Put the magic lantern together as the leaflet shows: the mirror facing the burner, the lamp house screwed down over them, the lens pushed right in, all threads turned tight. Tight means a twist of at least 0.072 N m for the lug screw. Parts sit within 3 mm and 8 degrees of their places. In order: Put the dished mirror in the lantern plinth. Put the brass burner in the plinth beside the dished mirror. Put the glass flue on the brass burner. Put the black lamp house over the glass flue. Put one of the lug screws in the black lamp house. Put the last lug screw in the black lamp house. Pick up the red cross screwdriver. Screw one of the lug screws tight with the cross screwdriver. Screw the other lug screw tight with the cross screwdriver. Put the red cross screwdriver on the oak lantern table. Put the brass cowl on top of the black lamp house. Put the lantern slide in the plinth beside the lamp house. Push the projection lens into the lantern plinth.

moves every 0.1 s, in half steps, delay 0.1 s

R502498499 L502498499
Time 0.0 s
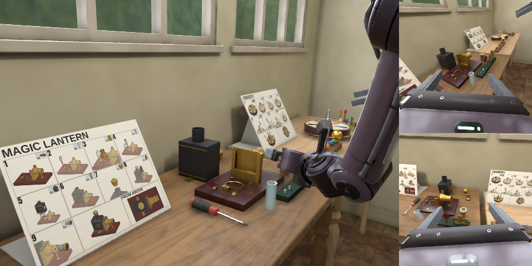C515 R636542542418534545544489589110e715456541 L559567447493519598596527502110e559491335

R502494499 L502494499
R500482497e500484500 L502482499e500482500
R500470497e501472502 L502470499e500470503
R503470498e501472502 L502470499e498470504
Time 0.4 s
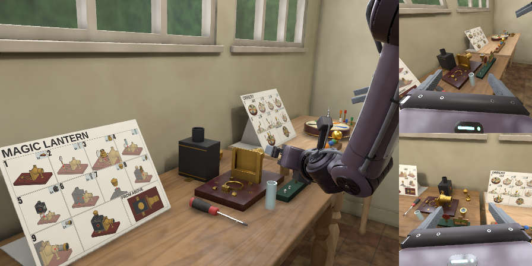C515 R636538542418534545544489589110e715452541 L559563447493519598596527502110e560487335

R503482498 L503482498e498482501
hold
hold
hold
hold
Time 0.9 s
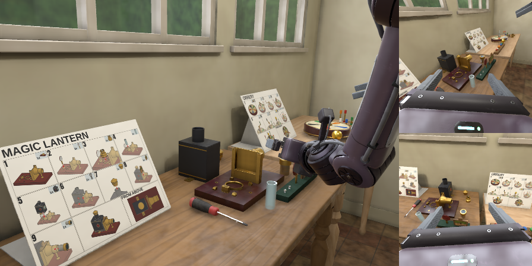C515 R636536542418534545544489589110e715450541 L559561447493520598596526502110e559485335

hold
B505503499
B514509499
B523515498
B531520497
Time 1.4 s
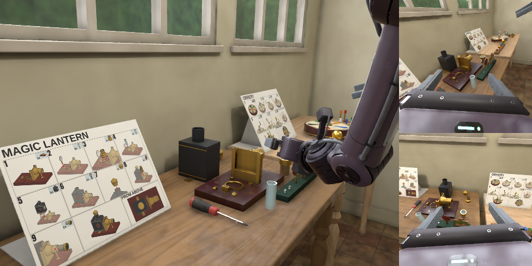C515 R635536542418534545544489589110e712450541 L557560447493519598596527502110e556485336

B539525496
B545529496
B549532495
L500500500 B552533495
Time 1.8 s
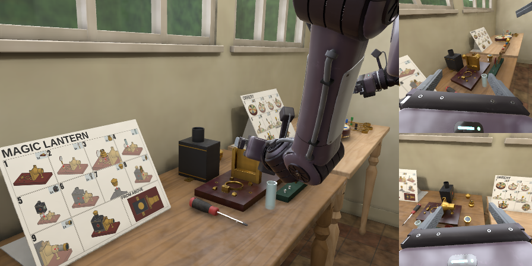C515 R615536543418534546545489588110e694450540 L537561448494519598596527501110e536485337

B553534495
B553533495
B551532495
B547530496
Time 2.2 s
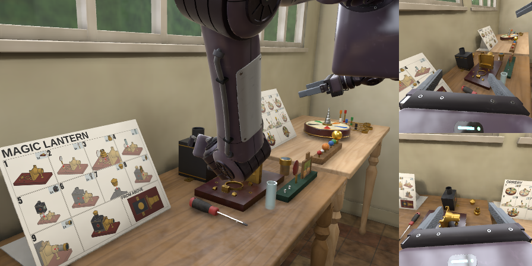C515 R588536544419534548547489588110e668450540 L509561450496519598596526499110e506485339

B542527496
B536523496
B529519497
B521514498
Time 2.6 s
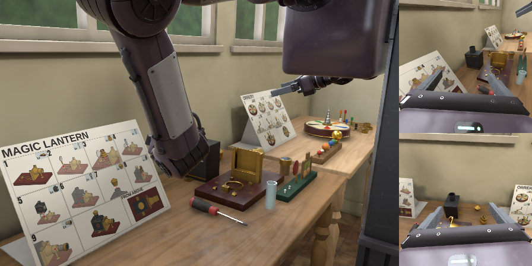C515 R565536545420535549548489587110e643450540 L484561452497519598596526498110e479485341

B512508499
hold
hold
B500500500
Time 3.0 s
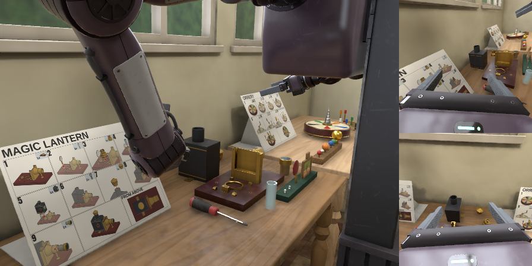C515 R560536545420534549548489587110e639450540 L479561453497519598596526497110e475485341

R500502500
R489508495494500499500
R483514487490498500500
R484522482484498499500
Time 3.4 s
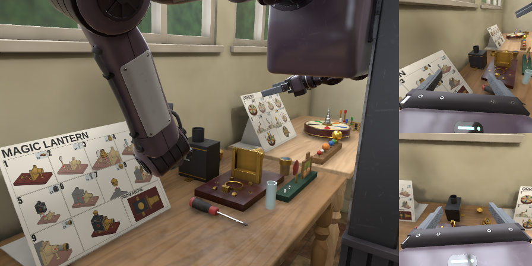C515 R560538544420536548548491587110e639451540 L479561453497520598596526497110e475485342

R484532474479496498500
R481540467476496497500e507516500
R476546460472496495500e509522499
R470550455468494493500e507516503
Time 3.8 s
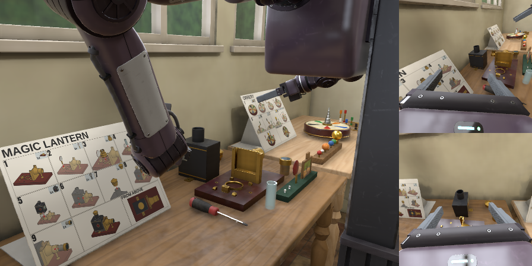C515 R556544539419543541546503589110e640453540 L479561453497519598596526497110e475485342

R470552450466494490500e504518502
R472554447465494486500e500522503
R476554443466494483500e501522504
R481552442467494482500e499526506
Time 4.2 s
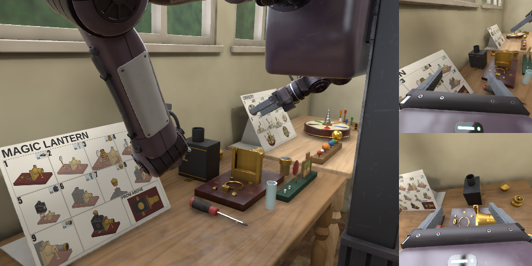C515 R548558527423559522543524587110e641460541 L479561453497520598596526497110e475485342

R486550443469494478500e497526507
R494546450474494474500e496526505
R500542458479494474500
R504538465483496470500
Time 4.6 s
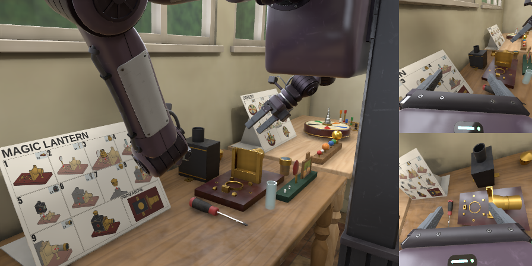C515 R545567517432573507545534583110e640465542 L479561453497519598596526497110e475485342

R510532476491498470500
R515526487495498472500
R517520500499498471500
R518514512505500472500
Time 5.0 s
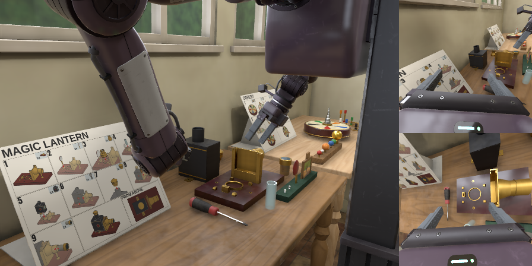C515 R547575512449586499551531581110e637470544 L479561453497519598596526497110e475485342

R518508522509502474500
R517502527513502476500
R516498533516502481500
R514494537516502484500
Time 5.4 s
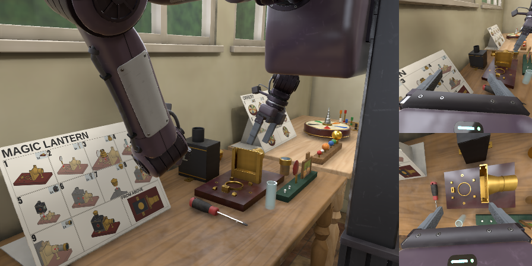C515 R550577518469595506556513582110e632476547 L479561453497519598596526497110e475485342

R511490536515502487500
R507488534515502490500e479506512
R507488530513502491500
R503488525511502495500
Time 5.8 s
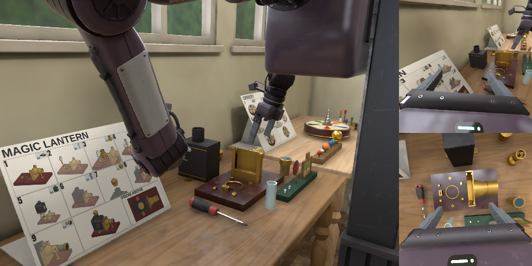C515 R552575526477596518558499581110e628477549 L479561453497519598596526497110e475485342

R504492517508500497500
R503494510505500497500
hold
hold
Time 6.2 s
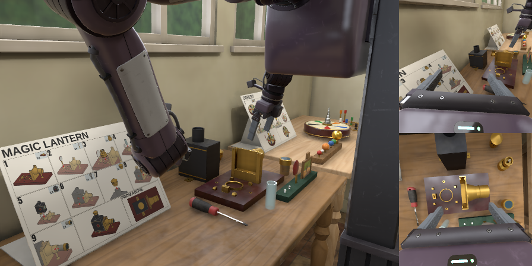C515 R552573529480595523559493581110e627478549 L479561453497519598596526497110e475485342

hold
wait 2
R505498497
hold
hold
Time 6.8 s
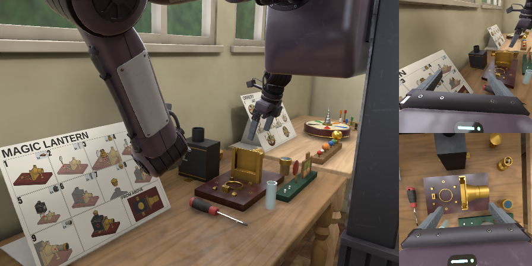C515 R553573529481595523559493581110e627478549 L479561453497519598596526497110e475485342

hold
R510506500502486496489
R519512499501470492460
R529516499501458487460
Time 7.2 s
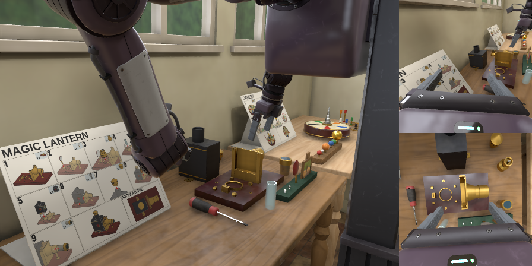C515 R553574529481596523555491583110e628477549 L479561453497519598596526497110e475485342

R532520500501450484460
R533522498503448483460
R533522498500446483460
R534520500500446483473
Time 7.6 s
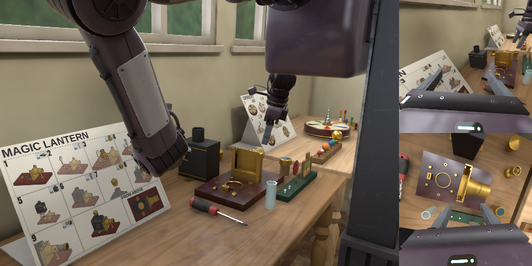C515 R561579529486598517515485598056e632475548 L479561453497519598596526497110e475485342

R536520499498446484500
R538518498497446485500
R540518501498446487500
R544518503497446485500
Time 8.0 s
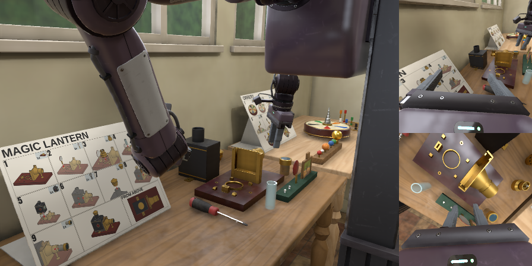C515 R568583529492599511473487595036e634473546 L479561453497519598596526497110e475485342

R550514501495446486500
R558508505495446489500
R565506505491448491500
R562506505492454496500
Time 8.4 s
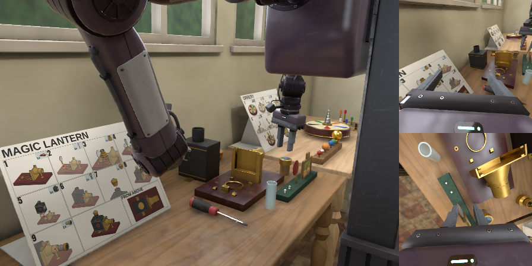C515 R578586530498600506439494579036e637470545 L479561453497519598596526497110e475485342

R557510504493462497500
R538516502496476498500
R516520501498490501500
R504512499
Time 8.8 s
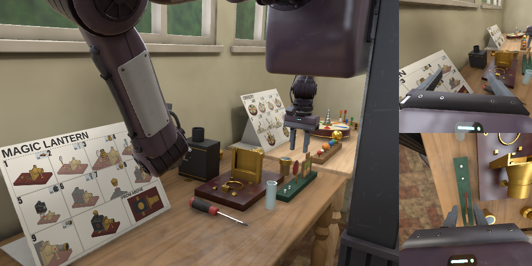C515 R590589532500600501420500559036e641464541 L480561453497519598596526497110e475485342

R502502499500500500500
hold
hold
hold
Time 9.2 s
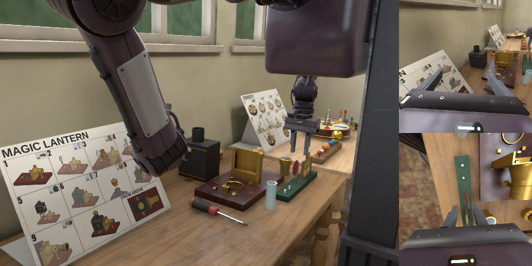C515 R590590532499600500419499559036e641464542 L479561453497519598596526497110e475485342

R502500499
R502500499
L502498496
hold
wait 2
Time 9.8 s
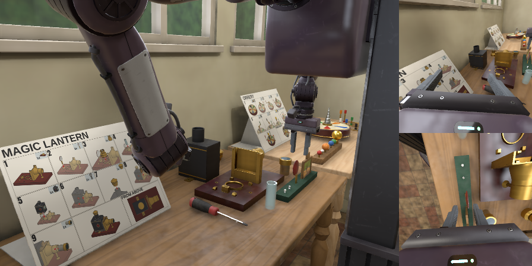C515 R590590532499600500419499559036e641464542 L479561453497520598596526497110e475485341

R500514497
R500532497
R499546498
R500552500
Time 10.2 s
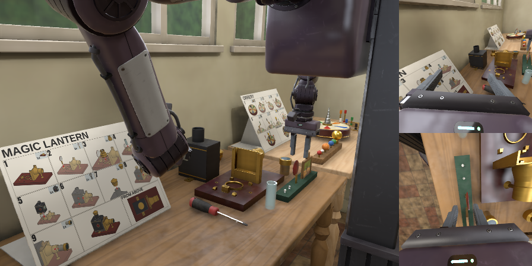C515 R590594531500600500419500559036e639467543 L480561453497519598596526497110e475485341

R502550499
R502542499500500500500
R502530499
R500516497
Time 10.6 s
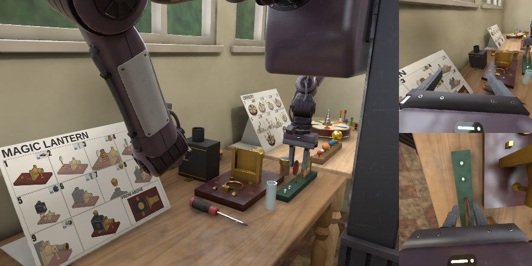C515 R590605532500600500419500559036e635475546 L479561453497520598596526497110e475485341

R500506497
hold
hold
R502498499500500500464
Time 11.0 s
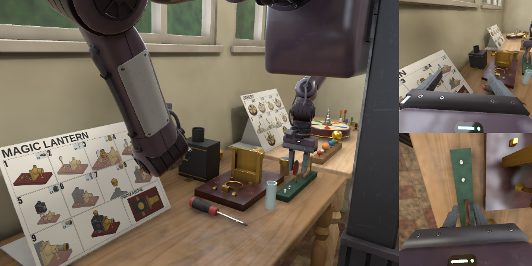C515 R590607532500600500419500559036e634477546 L479561453497519598596526497110e475485341

hold
hold
hold
hold
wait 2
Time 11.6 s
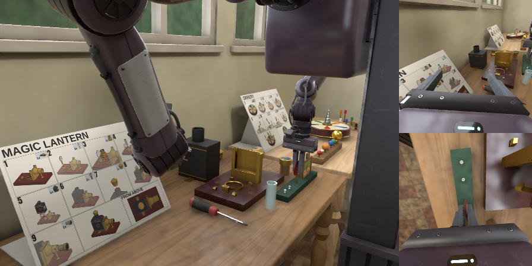C515 R590607532500600500419500559006e634477546 L479561453497519598596526497110e475485341

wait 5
R499498498
hold
hold
hold
R502486499
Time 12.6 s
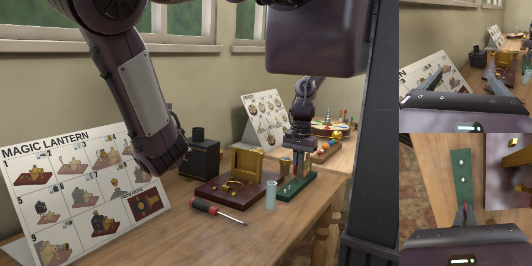C515 R590607532500600500419500559005e634477546 L479561453497519598596526497110e475485341

R500472500
R499456498500502500500
R489444495500508500500
R462440481500526500500
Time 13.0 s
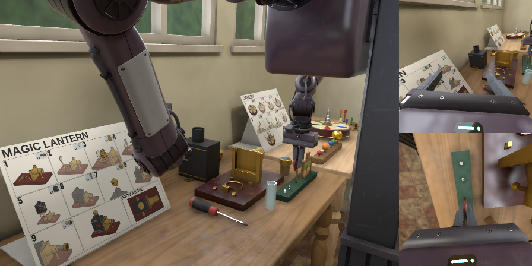C515 R589602532500600500419500559005e636473545 L480561453497519598596526497110e475485341

R428446468500546497500
R412456462499556496500
R408466465500560497500e438554530
R410472464500560497500
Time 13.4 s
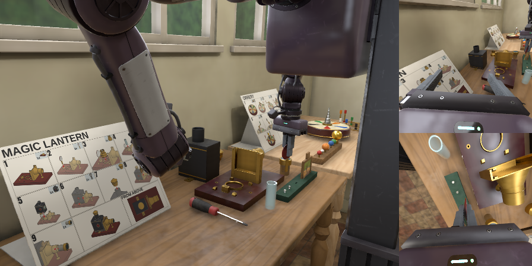C515 R573589525501600499446501584005e629478549 L479561453497519598596526498110e475485341

R413474464500560497500
R416482464499562498500
R417492466498560501500
R417500466498560504500
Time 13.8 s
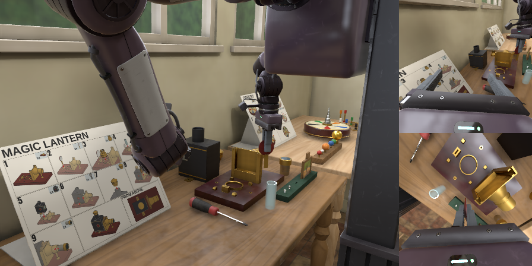C515 R554584517502600498489502599005e610490553 L479561453497519598596526497110e475485341

R416506469497560507500
R417508471497560507500
R422512470500560503500e420532491
R429524472503554498500e403524488
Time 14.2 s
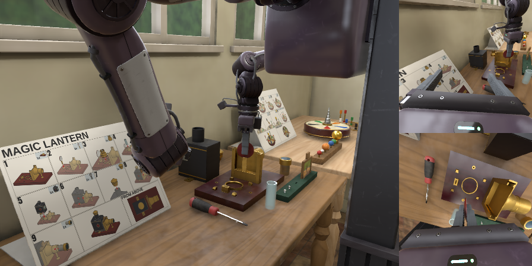C515 R537586511498600497528504596005e599497552 L479561453497519598596526497110e475485341

R439534477505546494500e400516483
R465530486505526497500e435506488
R489518495503508500500e475498496
R503508500
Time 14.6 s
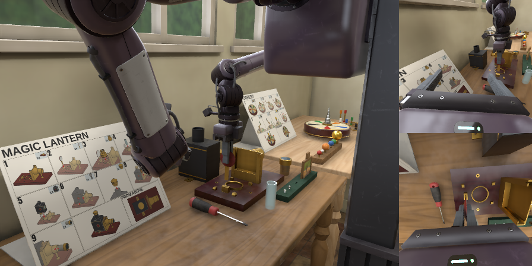C515 R524592506500600500557500582005e580501549 L479561452497519598596526498110e475485341

hold
hold
hold
hold
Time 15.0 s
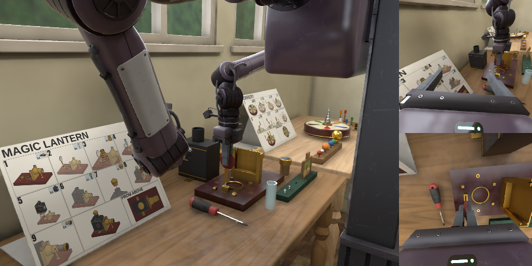C515 R524593506500600500558500581005e580500549 L480561452497519598596526497110e475485341

hold
L503498500
L504498502
hold
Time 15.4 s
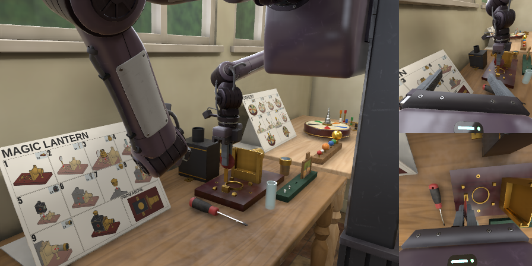C515 R524593506500600500558500582005e580500549 L479561452497519598596526497110e475485341

hold
hold
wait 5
R504504499501502502500
R508508497502502503500
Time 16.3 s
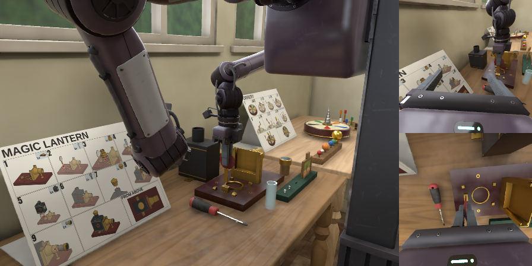C515 R524594506499600501558500581005e580501549 L479561453497519598596526497110e475485341

R512512496503500505500
R512516496505500507500
R509518496503500505500
R508520497502500503500
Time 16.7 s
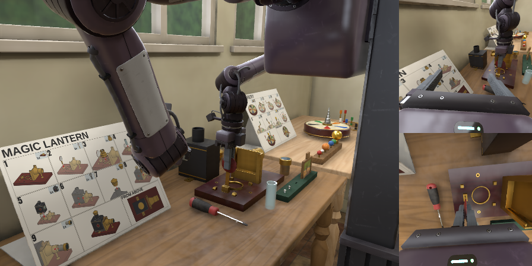C515 R526597505496600503559500581005e582502549 L479561453497519598596526497110e475485341

R504518499
R506524501
R503526500498500501500
R504524499
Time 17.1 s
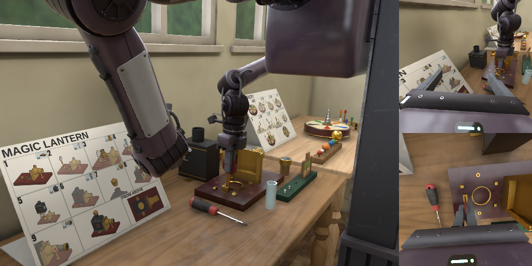C515 R526599505495600504559500581006e582503548 L479561452497519598596526498110e475485342

hold
R507514500
hold
hold
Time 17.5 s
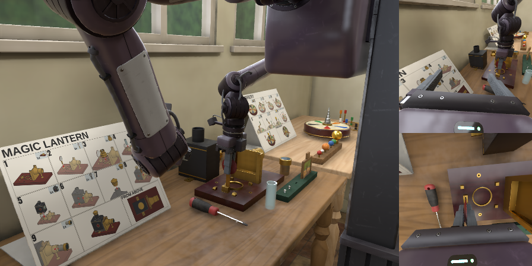C515 R526600505494600504559500581006e583503548 L479561453497519598596526497110e475485342

R507506500
R507502500
R507498500
R507494500
hold
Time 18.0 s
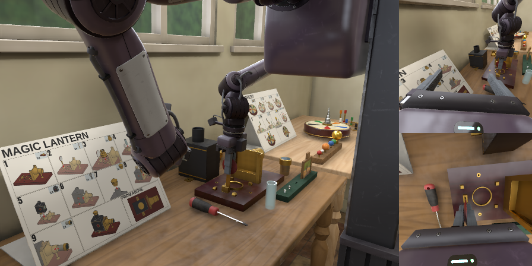C515 R526600505494600504559500581005e583503548 L479561453497519598596526497110e475485341

hold
R502500499
R502504499
R503506500
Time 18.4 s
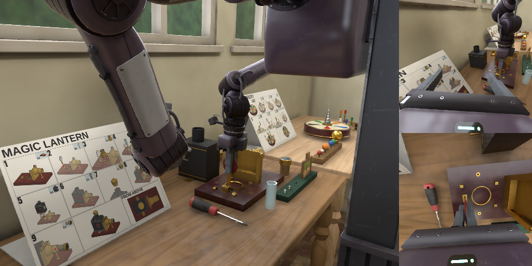C515 R526600505494600504559500581005e583503548 L479561453497519598596526497110e475485341

R503506500
R503508500
R503510500
hold
